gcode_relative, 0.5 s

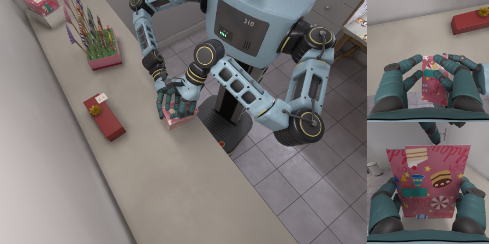R 424 -25 1003, 36 90 -25, 93 -38 -2, 112, tips 19 -63 131, 19 65 131, -19 65 131, -19 -64 131. L 471 18 1099, 54 -13 -83, -37 -93 -9, 20, tips 19 18 131, 19 -18 131, -19 -18 131, -19 19 131. Base. Camera 683 261 1680, -31 -30 -90, -67 75 -2

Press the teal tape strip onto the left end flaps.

T1 G91 G1 X0.0 Y0.0 Z0.0 A0.0 B0.0 C0.0 S97.0
T2 G91 G1 X-0.7 Y-0.6 Z-7.3
